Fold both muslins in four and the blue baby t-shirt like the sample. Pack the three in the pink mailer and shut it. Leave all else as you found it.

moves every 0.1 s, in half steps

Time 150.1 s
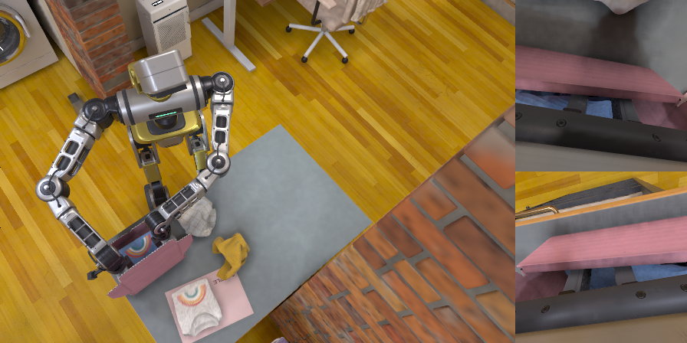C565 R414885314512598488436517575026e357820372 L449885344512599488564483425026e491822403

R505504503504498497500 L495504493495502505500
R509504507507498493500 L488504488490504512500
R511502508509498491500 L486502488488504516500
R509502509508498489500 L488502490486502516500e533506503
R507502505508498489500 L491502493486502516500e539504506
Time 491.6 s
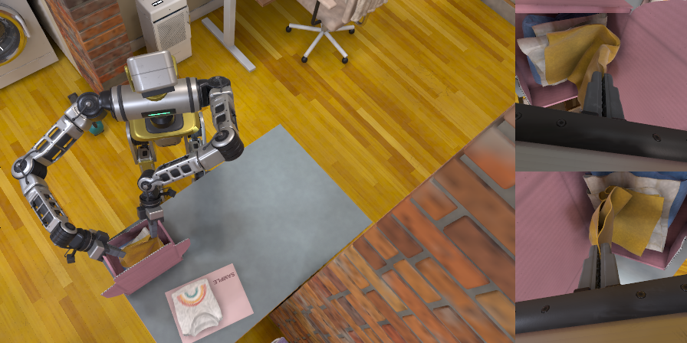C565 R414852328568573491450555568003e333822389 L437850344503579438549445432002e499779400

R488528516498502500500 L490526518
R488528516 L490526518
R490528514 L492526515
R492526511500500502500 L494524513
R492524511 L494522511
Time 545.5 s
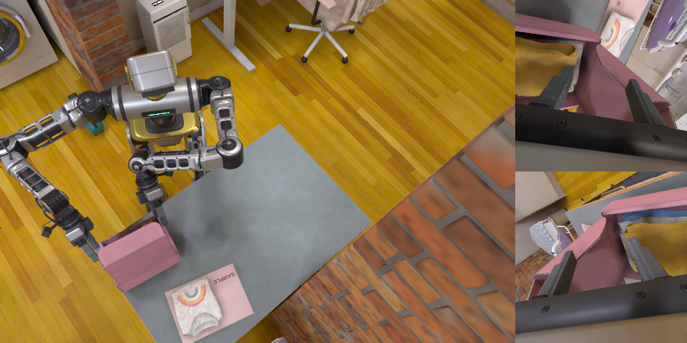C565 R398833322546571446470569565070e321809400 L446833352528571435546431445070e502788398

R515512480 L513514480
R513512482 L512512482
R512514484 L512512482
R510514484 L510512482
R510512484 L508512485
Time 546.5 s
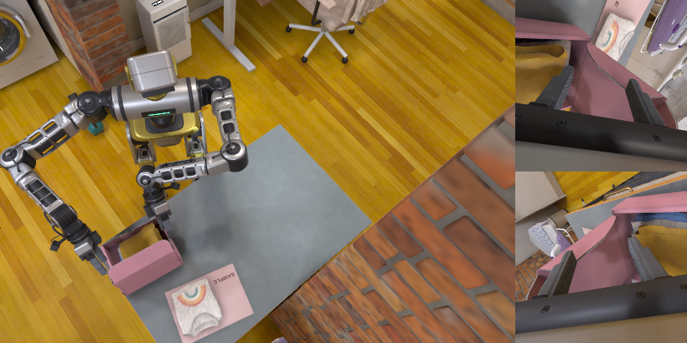C565 R404840314546571446470569565070e327812393 L451840344529571435546431444070e505793397

R503506495 L501506496
hold
L500502500
L500502500502500500500
hold
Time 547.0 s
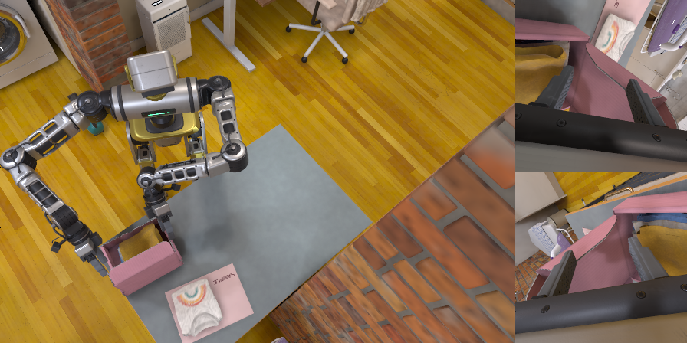C565 R404841313546571446470570565070e328813393 L452841343529571435546431444070e505793397

hold
R495500495 L507500503
R488500488 L515500506
R486500486 L519500507
R486500486 L521500507
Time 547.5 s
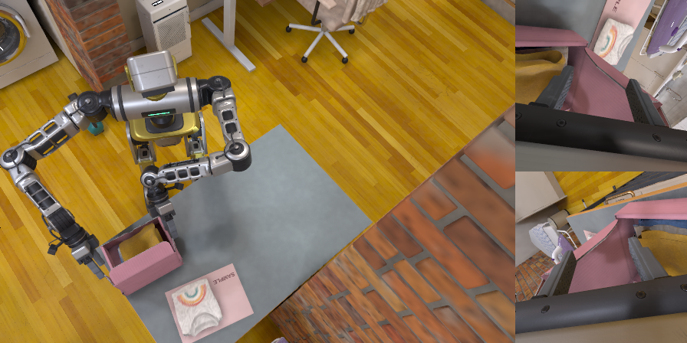C565 R402841311546571446470569565070e327813393 L455841345529571436546431444070e508793398

R485500484 L521500505
R485500480 L523500503
R487500478 L525500502e522492509
R484500476 L529500504
R482496472e507494493 L535498505
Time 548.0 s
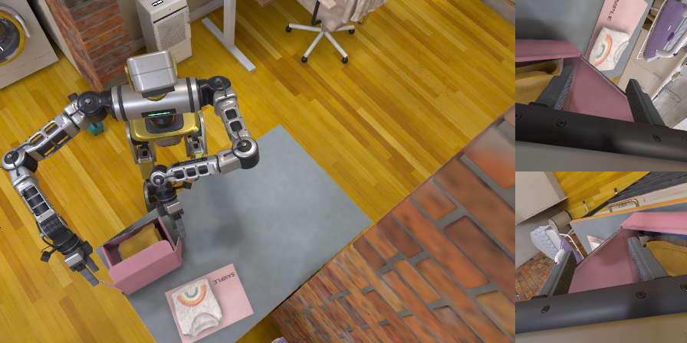C565 R397841305546571446470569565070e329813392 L462841346529571436546431444070e514792400

R481494468e509490491 L537494503
R492492471499494506500 L529490494503506495500
R505490477498490510500 L522488483507510493500
R515484478496488511500 L521486475509512493500
R518484473496488513503 L520484473509514493503
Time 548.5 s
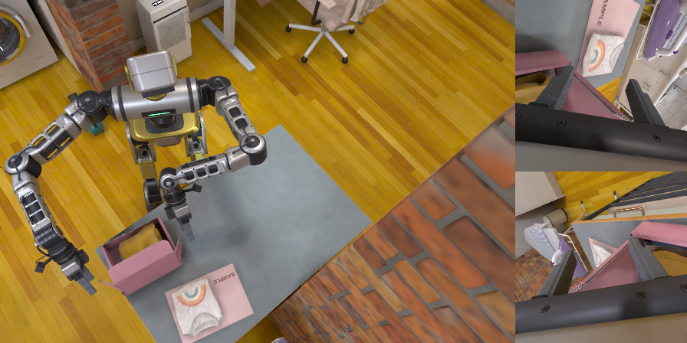C565 R398838298545573448460568561070e334811387 L469838342527573437538432437070e520790403

R522482468496488513500 L520480469509514493500
R525480466496488513500 L521478465509514493500
R527476462496488513500 L522476458509514491500
R529476461498488510500 L520478459509512491500
R519484477497492507500 L512486474
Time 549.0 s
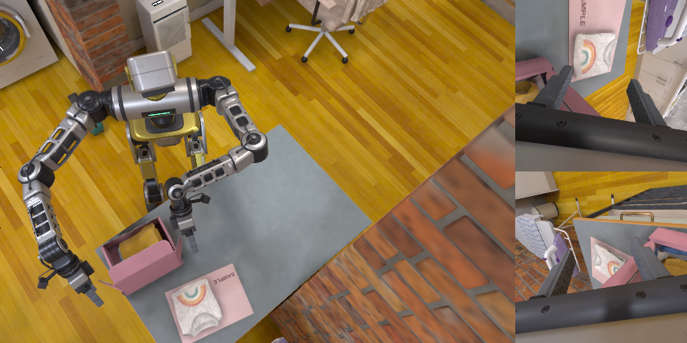C565 R405832288543576451446565554073e348807378 L475832332526576440524435428073e521788404

R507494493498498502500
L500498500500500500500
hold
L500500500
L498500500
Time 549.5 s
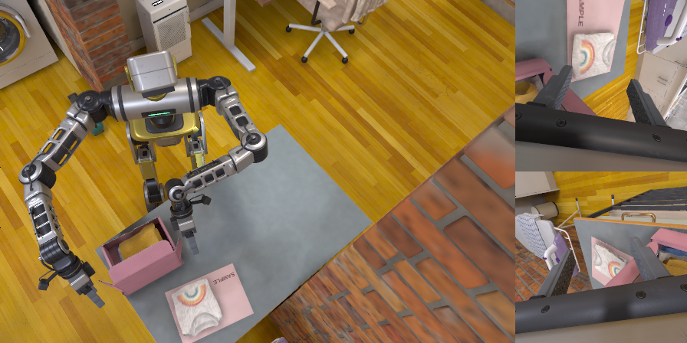C565 R405832288542576451446565553073e349807377 L475832331525576440524435428073e521788404

R507500503 L491498495
R515498508502500502500 L486498490502500502500
R520500509505500503500 L484500488505500503500
R518498510 L484500490505500503500
R514498510502500502500 L485500492
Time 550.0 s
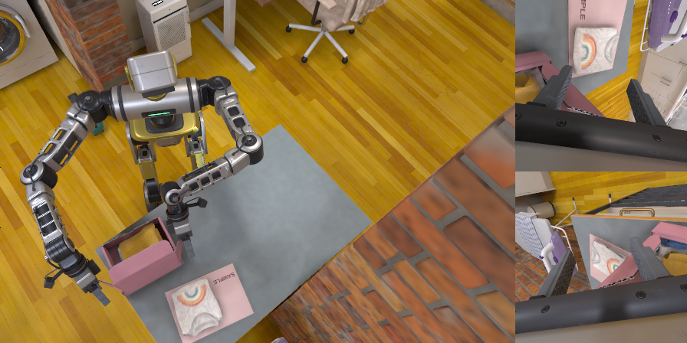C565 R409832290541578453445563555073e350806377 L471832329524578443526438426073e517788402

R510498511 L485500496
R508500511 L488500498
R506500511 L488500500
R506500511 L486500500
R508500511 L488500498e490494498
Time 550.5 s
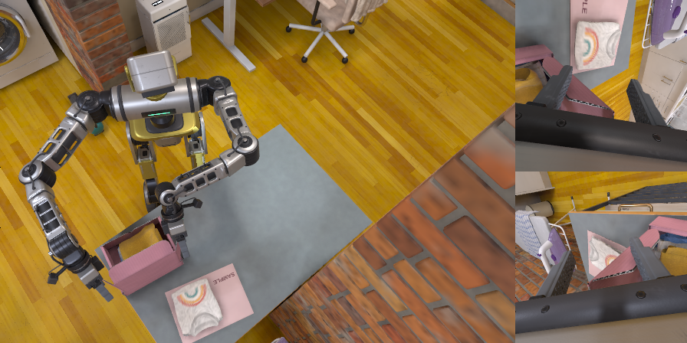C565 R410831293541578453444562555073e349806377 L467832329524578443525438426073e514788401

R507500509 L490500498e490492498
R507500509 L490500498
R507500509 L488500498
R507502509 L490500498
R507502509 L490500498
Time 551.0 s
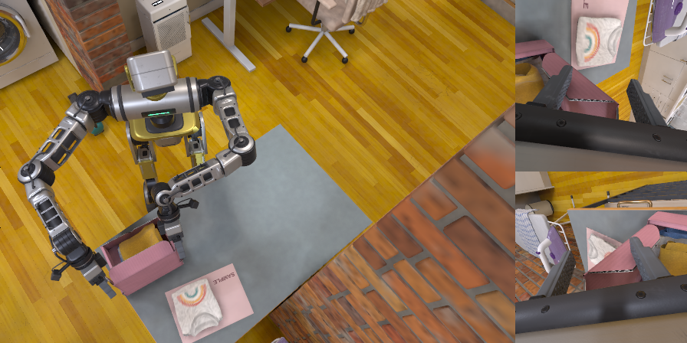C565 R412831295541578453444562555073e348806378 L465832328524578443525438426073e511787400

R507500509500500498497 L490500498500500500497
R507500507 L489500496
R507502507 L489500496
R509502507 L491500495
R507502507 L491500495
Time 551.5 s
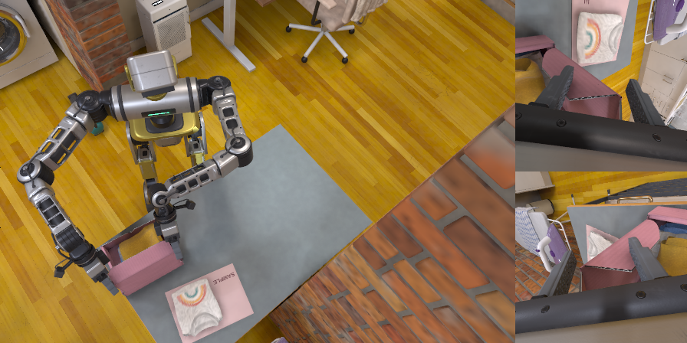C565 R414832297541578453445563555070e347806378 L462832327524578443525438426070e509787399

R509502507 L489502496
R509502507 L489502496500500500497
R507502505502500500500
hold
hold
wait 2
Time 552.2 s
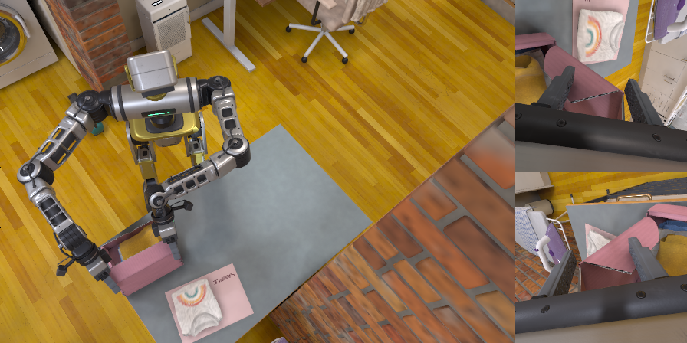C565 R415832298541578453445562555070e348806378 L461832327525578443525438426067e507788399

R501504506498500498492 L496502503496500501495
R499506510495500497500 L493506505494500499500
R498506510495500495500 L489506508493500497500
R498506510493500495500 L489506510491500495500
R496506511491500493500 L489506510489500496500
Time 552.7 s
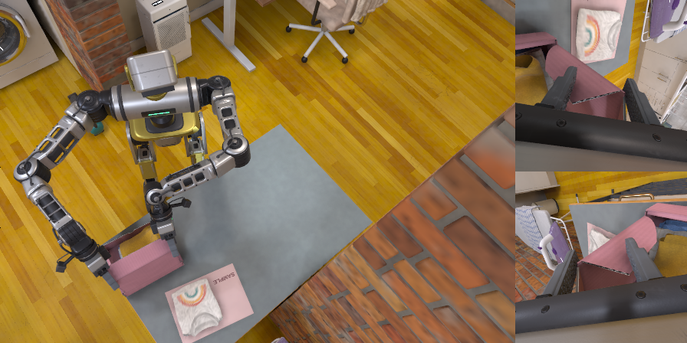C565 R414832301543575449446566552062e343808380 L459832329527575439524434429062e507788399

R496506513491498493500 L490504512491502493500
R494506513491498493500 L490504512491502493500
R494506513491500493500 L490504512489500496500
R494504513491500493500 L490504512489500496500
R494504513491500493500 L490504512491500493500
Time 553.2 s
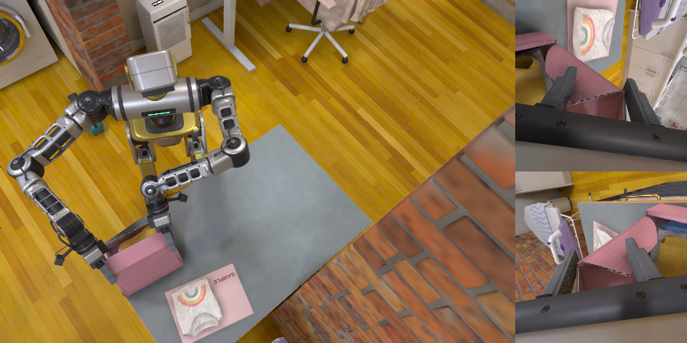C565 R412833304547567442450574545062e336811385 L457833332530567432520426436063e506787399

R494504513493500493500 L490504512491500493500
R494504513493500493500 L490504512491500495500
R494506513491500495500 L490504512491502495500
R494506513491500495500 L490504512491502495500
R494506513493498493500 L490506512491500495500
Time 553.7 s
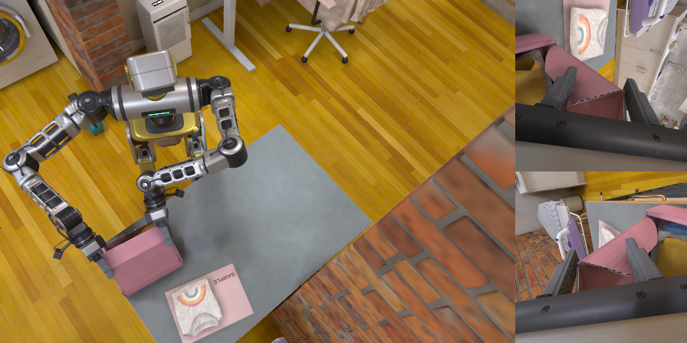C565 R410834308550559437454580539062e330813391 L455834336534559427515420442063e503787398

R494506513493498493500 L490506512491500495500
R494506513491500495500 L490506514491500495500e488494500
R494506513493500495500e481498519 L492506511491500495500
R497504509495500497500 L493504507
hold
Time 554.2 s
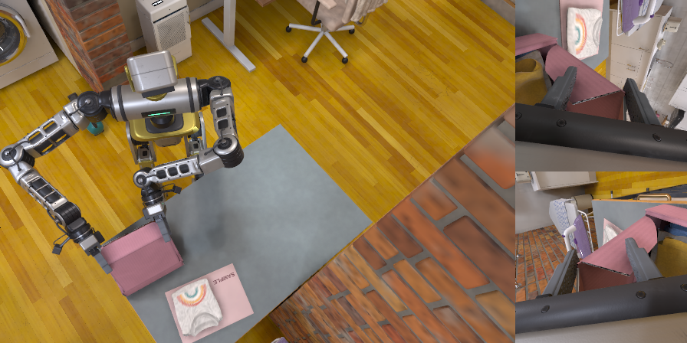C565 R408835311553552433458585533062e325813395 L453835338537552423512415448062e500786398

L498500500498502500500
hold
hold
R497504507497500496500 L495504505498500500500
R494508513 L492506511496500499500
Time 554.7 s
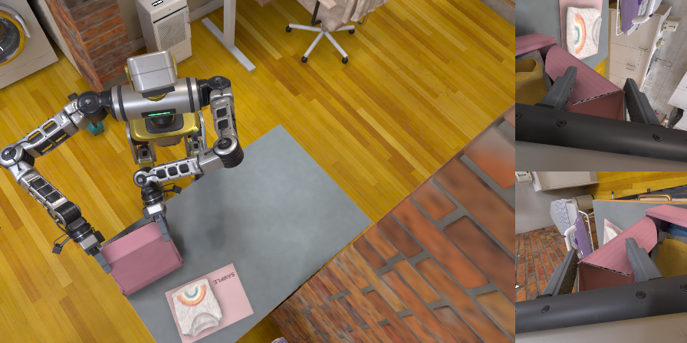C565 R408835311553551432459585532062e325814396 L453835339537551423511415449062e500786398

R490510516495500497500 L488508516493500497500
R492510515493498497500 L488508516493500497500
R490510516495500495500 L488510516493500497500
R490510518495500495500 L488510516493502497500
R490510518 L486510516
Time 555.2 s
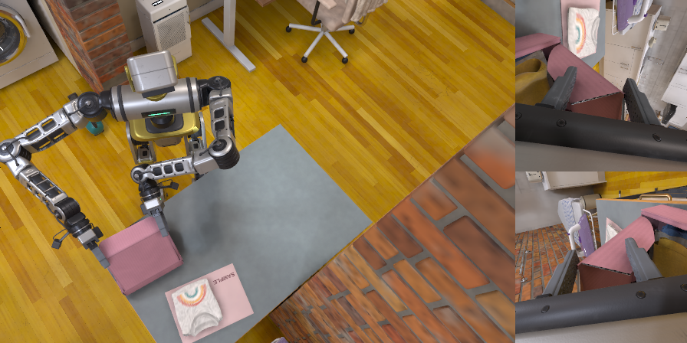C565 R405837315555545430462588527062e320814401 L450837343538546420508412454062e496788397

R492510517 L488510516498500498500
R492512515 L488512516
R492512517 L488514516
R490512518 L488512516
R490512516500500498500 L488512516
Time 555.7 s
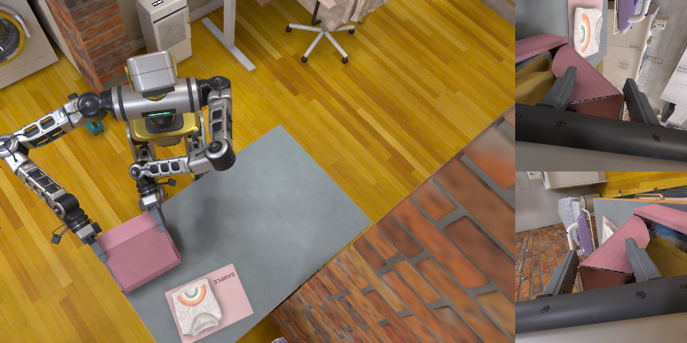C565 R402840320555545430462589527062e317814406 L448840347539544419507411455062e493790396

R492512515 L488514516
R492514515 L488514514
R492514515 L488514514
R490514516 L488514516
R490514516 L490516516
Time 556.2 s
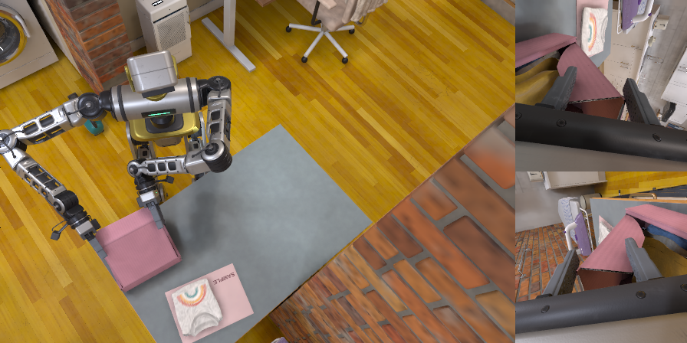C565 R400844324556544429463589526062e315814410 L445844351539544419507411455062e490792396

R492514513 L490516514
hold
R500504502
hold
hold
R498500498497496507500 L502500502503504493500
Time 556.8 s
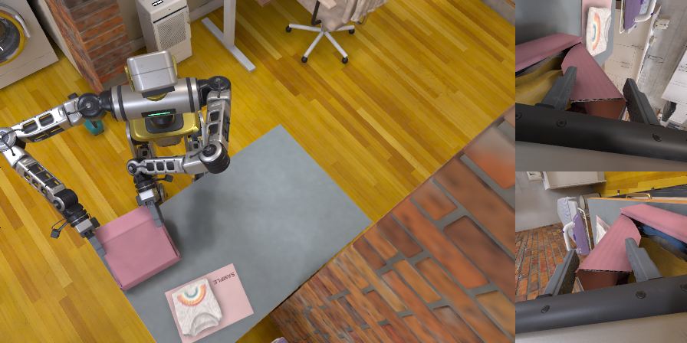C565 R399846325556544429463589526062e314814411 L444846353539544419507411455062e489793395

R496498499492494511500 L504498501506508487500
R494498499490492514500 L504498501506508487500
R496500499490492512500 L502500502506508487500
R496504501 L499504504
R495508505498500502500 L497508507502502498500
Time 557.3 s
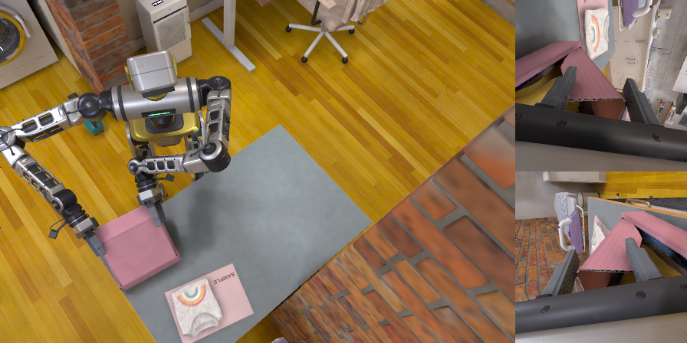C565 R398846325556544429453587517062e314813412 L444846354538544419495413450062e489792396

R493514509 L495514509e490502499
R493516509 L493516509
R497512507 L495510507
L498504502
hold
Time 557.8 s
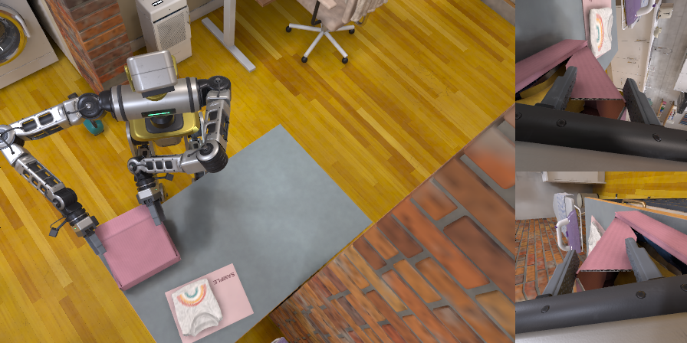C565 R397848327555544429453586517062e313813413 L443848356538544419494414450062e487792396

hold
R498506502 L498506502
R497512505 L497512505
R495514507 L495514507
R495514507 L495514507
R495514507 L497514507
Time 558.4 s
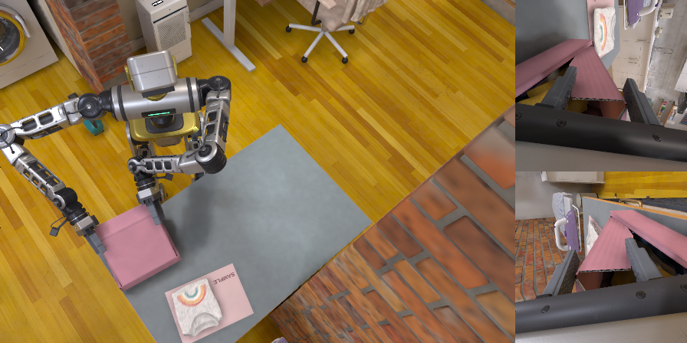C565 R396851328555544429453586517062e312813414 L442851357538544419494414450062e486794395

R497514505 L497514505
R498510502
hold
L500500500
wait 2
R498506502 L498506502
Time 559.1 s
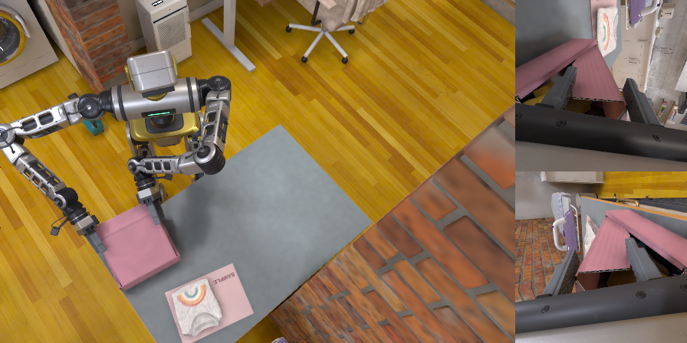C565 R395853329555544429453586517062e312813415 L442853358538544419494414450062e485796395

R497512505 L497510505
R497514505 L497514507
R497514505 L497514505
R497514505 L497514505
R497514505 L497514505
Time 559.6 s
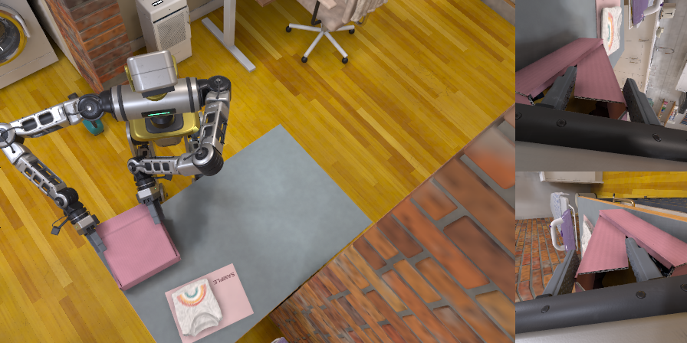C565 R394856331555544429453586517062e312813416 L441856359538544419494414450062e483798395

hold
R498504500
L500500500
hold
R498498500
R488490498
R479480497
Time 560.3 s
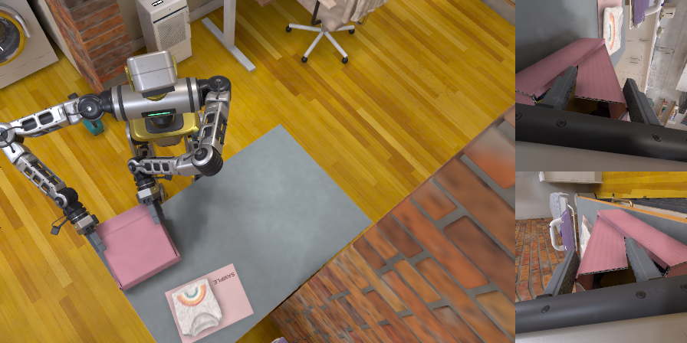C565 R393856331555544429453586518062e311813417 L441857360538544419494414450062e483799395

R478474499
R482472503502500500500
R486472504511504506500
R493474509522508511500
R496472515526508514500
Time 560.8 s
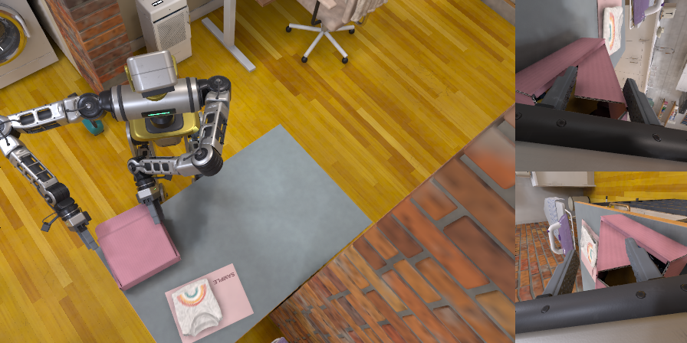C565 R389849332551552431450583526062e310808419 L441857360538544419494414450062e483799395

R496472515528508514500
R498472514528508514500
R500474516526508514500
R500478516526508514500
R502480514528510514500
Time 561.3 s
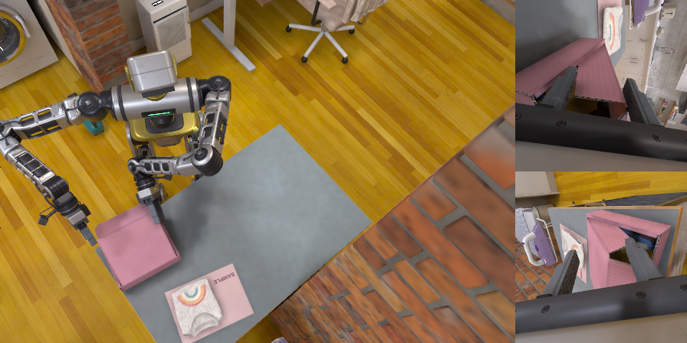C565 R388842336537574445443566549062e313808413 L441857360538544419494414450062e483799395

R506486511529510516500
R507492509529510516500
R512496510528510514500e533496449
R518500513526508514500e540492445
R527504516526508514500
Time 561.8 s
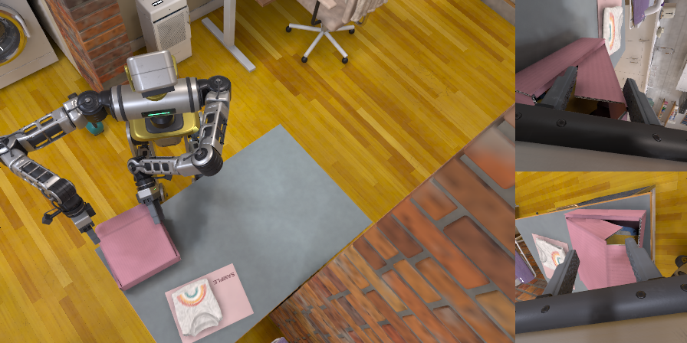C565 R391839339522591464441542569062e321808399 L441857360538544419494414450062e483799395

R533506521526510514500
R538506523527510516500
R540508524529508516500
R540508526528508514500
R540510526526510514500
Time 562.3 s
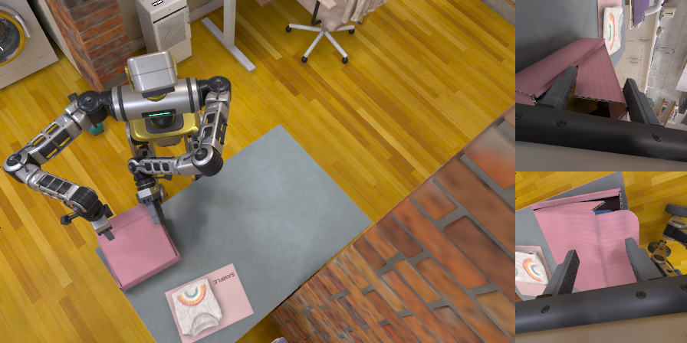C565 R401841346507599488443514581062e336807385 L441857360538544419494414450062e483799395

R536510523526510514500e557486463
R532512522526508514500e548478471
R527514518515504508500e530478483 Le496498501
R522518515504502501500e513482494
R518522513
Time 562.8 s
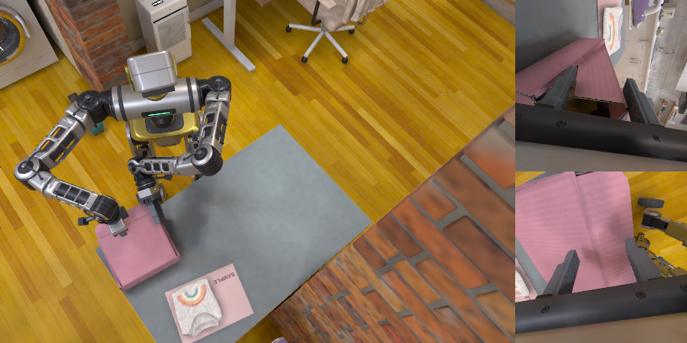C565 R409845351497600505448494585062e347803378 L441857360538544419494414450062e483798395

R516524512
R511518506
hold
hold
hold
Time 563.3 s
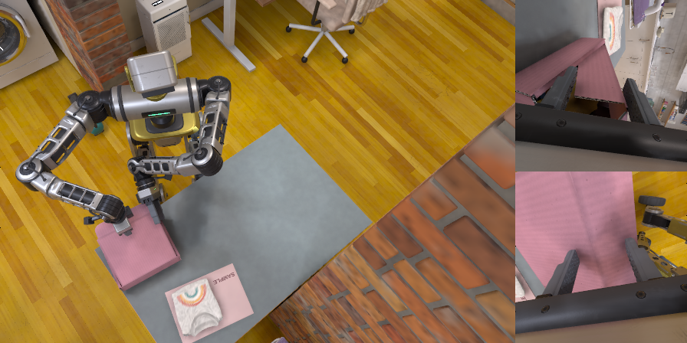C565 R412848353497600505448495585062e347804378 L441857360538544419494414450062e483798395

L502490512
L506478523
L510474525
L513476520500502500500
L520478513506514499500e533456505
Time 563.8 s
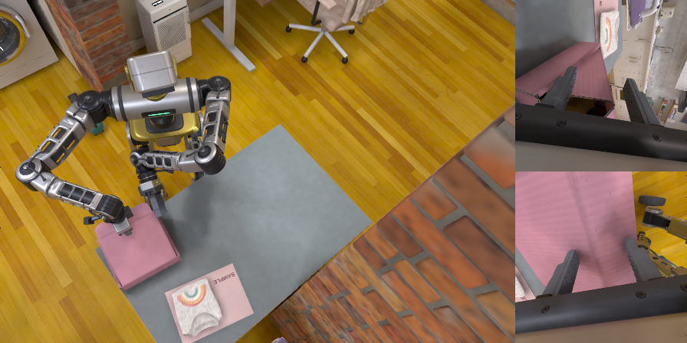C565 R412848353497600505448495585062e347804378 L443852365536545418493414449062e485796395

L527480508514526500503e554434512
L535482507518530499500e575440517
L539484502520532501500e593452525
L540486496518532501500
L539486492518532501500
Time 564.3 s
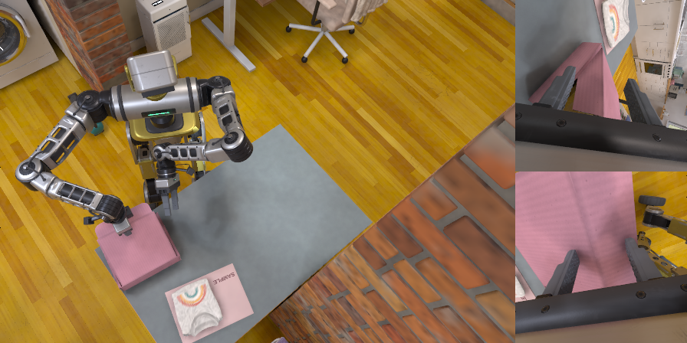C565 R412848353497600505448495585062e347804378 L453847365512559420477423440065e507781401

L536490487518532499500
L532494481518532499500
L524500470518530501500
L520502459516530502503
L516506445516530500500
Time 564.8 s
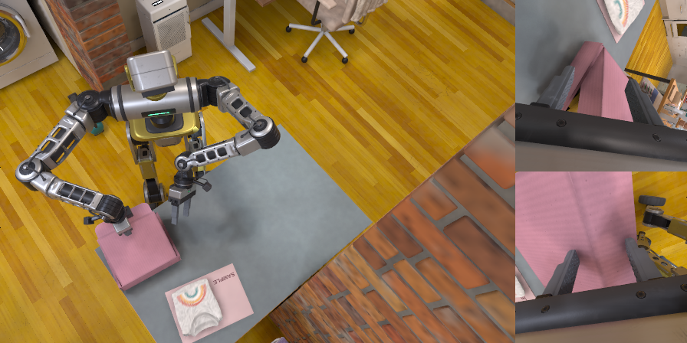C565 R412848353497600505448495585062e347804378 L460846357490571431459434438068e528778412

L513510435516528500500
L508512428516528502500
L505514426516530502500
L501514425514530500500
L495516428514530500503
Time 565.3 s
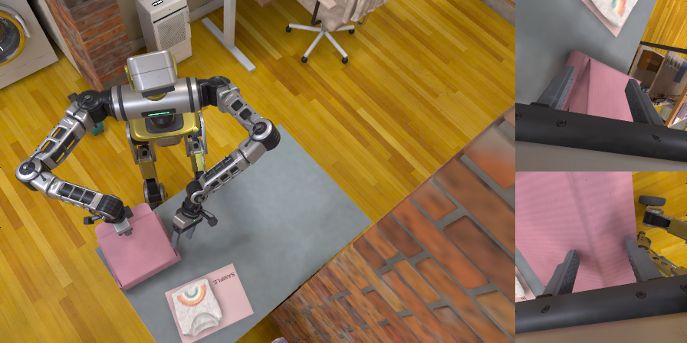C565 R412848353497600505448495585062e347804378 L462850337474581447443443441070e528780411

L487518437514530500500
L482524446514528502500
L473532453512524500500
L468540458510520501500
L462550459508518501500
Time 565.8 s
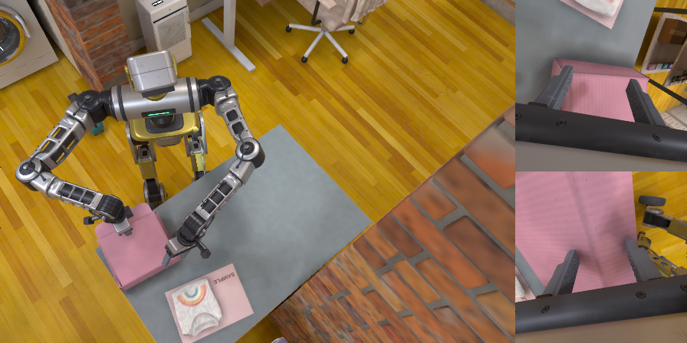C565 R412848353497600505448495585062e347804378 L455859324462586465431449449071e518795401

L462558459508516499500
L464558465508516499500
L467554470506514499500
L473550480504508499500
L478546489
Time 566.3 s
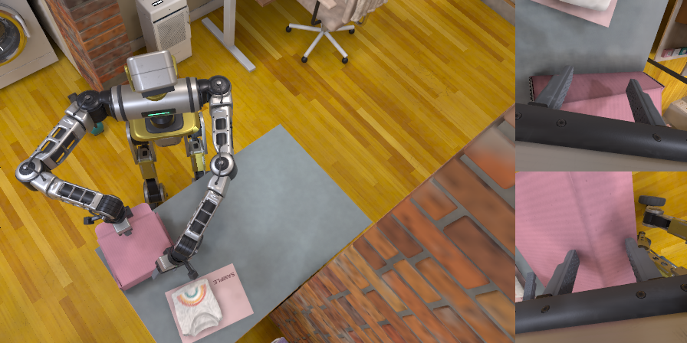C565 R412848353497600505448495585062e347804378 L446873316459588476425452454071e497811395

L483536494
L486526498498500500500
L488514502
L493506505
L497502507
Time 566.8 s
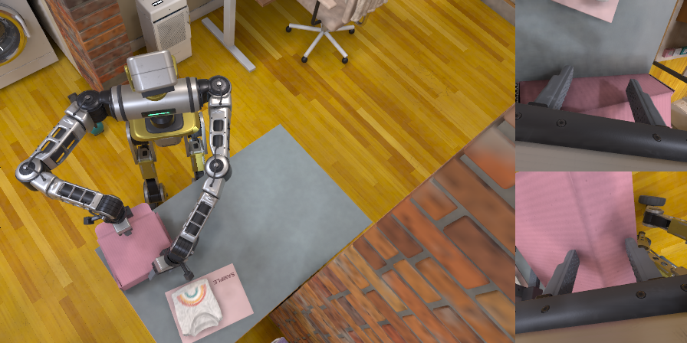C565 R412848353497600505448495585062e347804378 L442879317459588475425452455071e492816396

L497502505e506490499
L496500503
hold
hold
hold
R500502500495500497500
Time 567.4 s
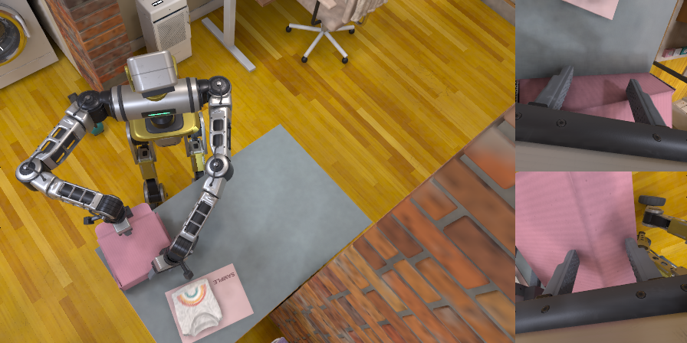C565 R412848353497600505448495585062e347804378 L442879317459588475425452455071e493814395

R500506500491500495500
R500506500489500494500
R500506500491500493500
R500506500491500495500
R500506498491500495500
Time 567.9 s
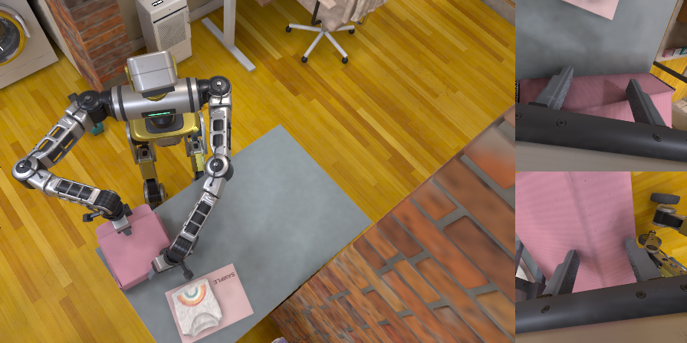C565 R412850353502600496448505585062e344805380 L442879317459588475425452455071e493814395

R502506498491500495500
R502508498491500493500
R502510498491500493500
R502508498491500495500
R501508496491500495500
